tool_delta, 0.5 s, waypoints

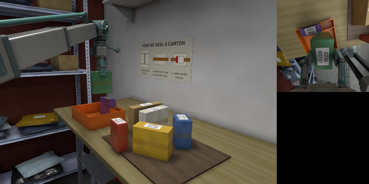R -194 87 957, 0 100 -1, 43 0 -90, 56. Base. Camera 1203, 0 19 98, 100 -1 0

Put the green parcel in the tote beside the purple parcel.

R470424523501500474496
